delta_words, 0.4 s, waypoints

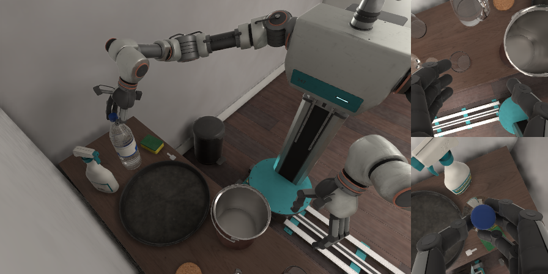R -322 609 582, -44 88 -17, -45 -5 89, 19, tips 0 -14 142, 23 16 146, 0 23 146, -23 3 140. L 267 596 202, -31 92 -25, -42 10 90, 79, tips 0 50 145, 23 -47 147, 0 -47 147, -23 -47 147. Camera 895, 0 77 63, 100 0 0

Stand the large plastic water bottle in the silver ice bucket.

R right 4 up 29 away 1 tipleft 1 close 15t500523487i500484493m500474490r500500499 L right 2 up 1 away 1 tipaway 0 open 1t500500500i500500500m500500500r500500500
